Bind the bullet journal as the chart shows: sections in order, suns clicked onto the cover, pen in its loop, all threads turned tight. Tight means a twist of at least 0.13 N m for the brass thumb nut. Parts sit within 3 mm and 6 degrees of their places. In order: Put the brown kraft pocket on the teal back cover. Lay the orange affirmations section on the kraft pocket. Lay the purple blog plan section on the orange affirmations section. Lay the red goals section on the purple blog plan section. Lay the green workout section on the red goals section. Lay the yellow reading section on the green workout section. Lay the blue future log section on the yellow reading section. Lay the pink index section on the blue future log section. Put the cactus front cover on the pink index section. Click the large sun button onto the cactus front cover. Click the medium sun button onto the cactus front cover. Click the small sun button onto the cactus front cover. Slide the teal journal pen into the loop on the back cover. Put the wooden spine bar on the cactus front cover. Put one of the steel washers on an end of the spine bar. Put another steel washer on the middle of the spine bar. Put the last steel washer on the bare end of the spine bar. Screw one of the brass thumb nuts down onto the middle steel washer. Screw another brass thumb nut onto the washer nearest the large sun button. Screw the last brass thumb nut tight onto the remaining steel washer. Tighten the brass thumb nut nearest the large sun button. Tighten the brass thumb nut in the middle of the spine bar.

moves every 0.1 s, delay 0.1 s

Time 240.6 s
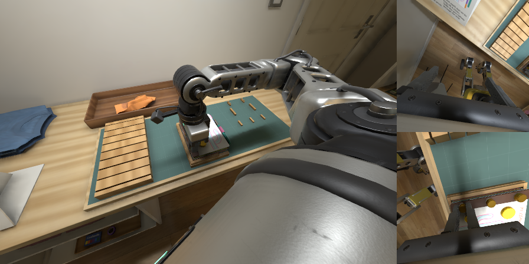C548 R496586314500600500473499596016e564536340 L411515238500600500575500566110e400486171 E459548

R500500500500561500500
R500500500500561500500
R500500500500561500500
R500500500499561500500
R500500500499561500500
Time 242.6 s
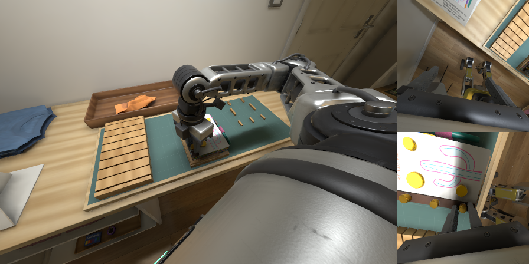C548 R496586314500600500576500435023e563538339 L411515238500600500575500566110e400486171 E459548

R500500500500441500500
R500500500500440500500
R500500500500440500500
R500500500500440500500
R500500500500440500500e501496501
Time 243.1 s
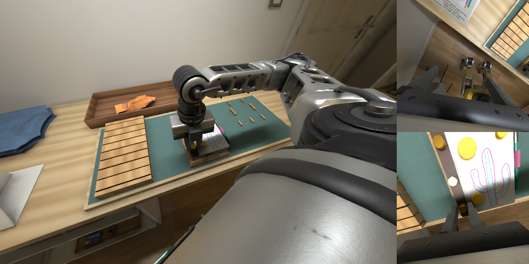C548 R496586314500600500596500527023e563537339 L411515238500600500575500566110e400486171 E459548

R500500500500440500500
R500500500500440501500
R500500500500440501500
R500500500500440500500
R500500500500440500500
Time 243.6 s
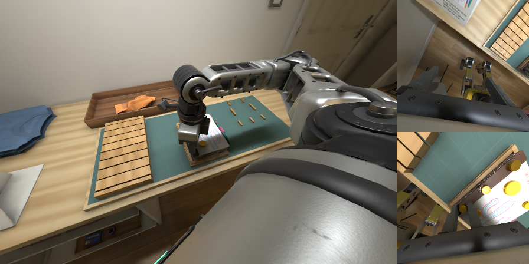C548 R496586314500600500507500600023e564536340 L411515238500600500575500566110e400486171 E459548

R500500500500440500500e502496501
R500500500500440500500
R500500500500440501500
R500500500500440501500
R500500500500440500500
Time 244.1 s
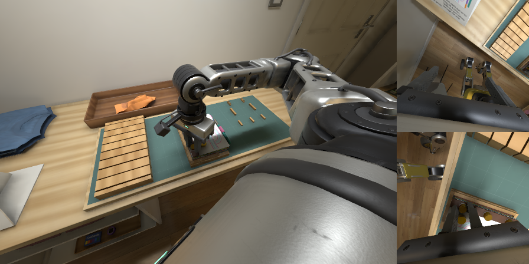C548 R496585314500600500413500550023e564535340 L411515238500600500575500566110e400486171 E459548

R500500500500439500500
R500500500500440500500e499497500
R500500500500440500500
R500500500500440500500
R500500500500440500500
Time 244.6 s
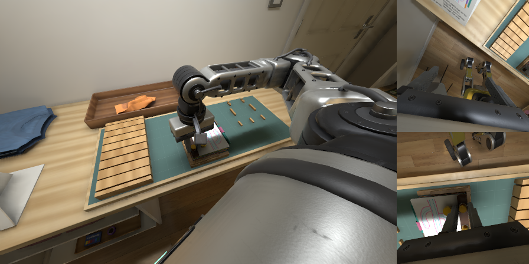C548 R496586314500600500417500444023e563535340 L411515238500600500575500566110e400486171 E459548

R500500500500440500500
R500500500500440500500e500496501
R500500500500441501500
R500500500500458500500
R500500500500481500500
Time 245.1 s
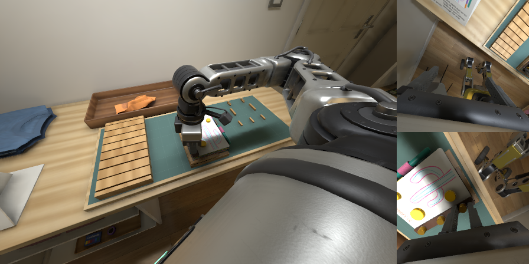C548 R496586314500600500502500400023e564534340 L411515238500600500575500566110e400486171 E459548

hold
hold
R500500500500501500477
hold
R500500500500500500500
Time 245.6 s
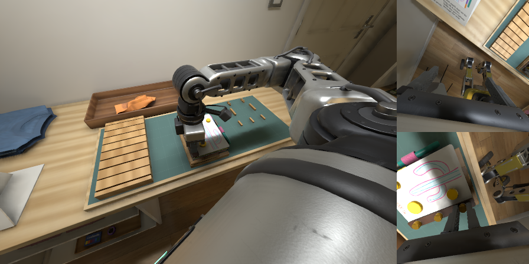C548 R496586314500600500518500402017e563534340 L411515238500600500575500566110e400486171 E459548

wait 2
R500500500500517500500
R500500500500539500500
R500500500500553500500
R500500500500556500500
R500500500500557500500e500499500
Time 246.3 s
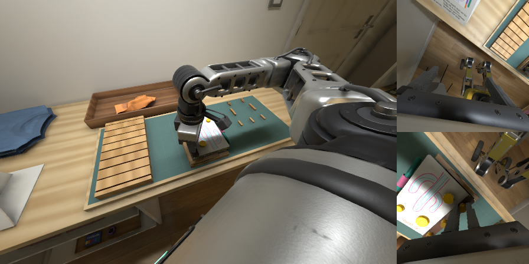C548 R496586314500600500482500402016e564535340 L411515238500600500575500566110e400486171 E459548

R500500500500557500500
R500500500500557500500
R500500500499557500500
R500500500499557500500
R500500500500557500500e500499500
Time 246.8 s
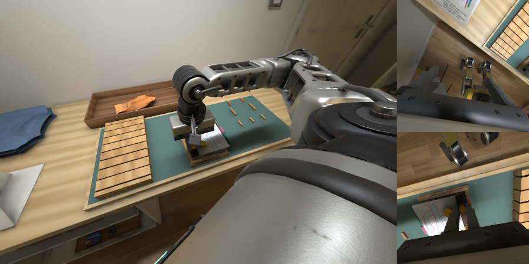C548 R496586314500600500403500477016e564535340 L411515238500600500575500566110e400486171 E459548

R500500500500557500500
R500500500500557500500
R500500500500557500500
R500500500500557500500
R500500500500557500500
